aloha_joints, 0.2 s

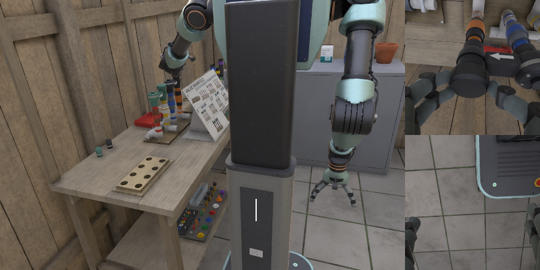R joints -40 0 92 0 -52 -90, 120 -235 685, 0 0 -100, 0 100 0, 126, tips 0 -75 146, 12 74 147, -12 74 147. L joints 27 40 81 11 -102 -13, 522 605 1074, 5 45 -89, -100 0 -6, 39, tips 0 26 145, 12 -32 146, -12 -30 146. Torso joints 853. Base. Camera -896 -161 1451, 82 37 -43, 37 -92 -8
[0.474, 0.705, 1.406, 0.187, -1.777, -0.229, 0.31, 0.000, 0.026, 0.145, 0.012, -0.032, 0.146, -0.012, -0.030, 0.146, -0.694, -0.003, 1.603, -0.001, -0.908, -1.575, 1.00, 0.000, -0.075, 0.146, 0.012, 0.074, 0.147, -0.012, 0.074, 0.147, 0.853, 0.000, 0.000, 0.000]

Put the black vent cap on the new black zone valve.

[0.440, 0.724, 1.426, 0.226, -1.740, -0.272, 0.19, 0.000, -0.007, 0.130, 0.012, -0.003, 0.136, -0.012, 0.002, 0.135, -0.694, -0.005, 1.603, -0.003, -0.908, -1.574, 1.00, 0.000, -0.075, 0.146, 0.012, 0.074, 0.147, -0.012, 0.074, 0.147, 0.853, 0.000, 0.000, 0.000]
